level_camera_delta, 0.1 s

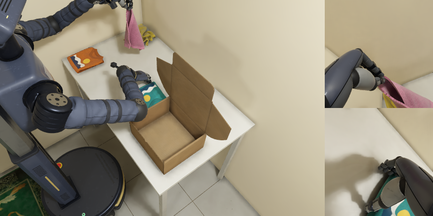R -135 1131 980, 0 100 0, 66 0 75, 91, tips 15 -6 124, 21 98 126, 4 101 125, -13 100 121, -27 98 106. L -166 777 1201, 31 90 30, -65 43 -62, 0, tips 14 -39 125, 17 -51 126, 4 -53 127, -13 -47 122, -28 -49 109. Base. Camera 1933, 0 81 59, 100 0 0

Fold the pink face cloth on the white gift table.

R494490510503501503479t500512500i500489500m500488500r500487500l500490503 L500500500t504474489i503515494m501509495r500499500l500499500 B500500500
